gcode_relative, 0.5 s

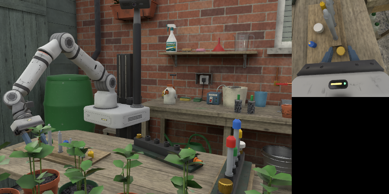R 630 255 38, -11 63 -76, 99 16 -1, 48. Camera 1053 1165 373, -76 -63 -15, -64 77 1

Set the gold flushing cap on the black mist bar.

G91 G1 X0.0 Y0.7 Z-9.6
